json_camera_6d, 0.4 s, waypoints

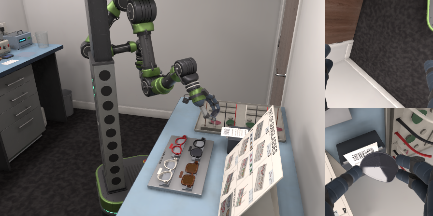R 224 21 1294, 65 62 43, 25 -72 65, 46, tips 0 -32 145, 12 31 147, -12 31 147. L -76 -216 2092, 55 75 37, -83 52 19, 126, tips 0 75 145, 12 -74 147, -12 -74 147. Base. Camera 1652, -2 -90 -44
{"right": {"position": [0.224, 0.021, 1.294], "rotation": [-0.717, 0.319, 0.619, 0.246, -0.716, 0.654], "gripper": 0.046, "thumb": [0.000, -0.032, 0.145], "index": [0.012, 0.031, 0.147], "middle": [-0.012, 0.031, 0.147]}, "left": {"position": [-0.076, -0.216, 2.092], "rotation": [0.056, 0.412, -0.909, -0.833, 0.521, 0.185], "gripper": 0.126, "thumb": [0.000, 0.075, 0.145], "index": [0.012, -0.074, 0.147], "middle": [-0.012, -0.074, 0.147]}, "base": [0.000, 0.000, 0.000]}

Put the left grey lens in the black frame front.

{"right": {"position": [0.176, 0.090, 1.292], "rotation": [-0.974, 0.227, 0.009, -0.104, -0.481, 0.871], "gripper": 0.031, "thumb": [0.000, -0.028, 0.144], "index": [0.012, 0.028, 0.146], "middle": [-0.012, 0.027, 0.146]}, "left": {"position": [-0.076, -0.216, 2.092], "rotation": [0.056, 0.412, -0.909, -0.834, 0.520, 0.184], "gripper": 0.126, "thumb": [0.000, 0.075, 0.145], "index": [0.012, -0.074, 0.147], "middle": [-0.012, -0.074, 0.147]}, "base": [0.000, 0.000, 0.000]}
